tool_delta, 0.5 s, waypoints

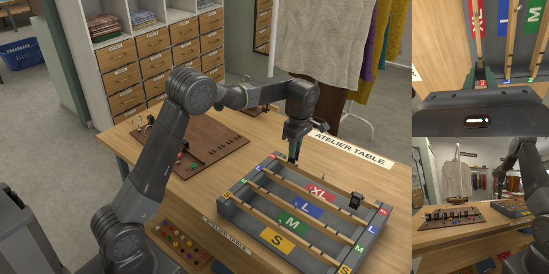R 268 700 843, 0 100 0, -70 0 -72, 21. Base. Camera 834, -3 59 80, 100 5 0

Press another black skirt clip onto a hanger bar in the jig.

R500500516500500501479 B500500500
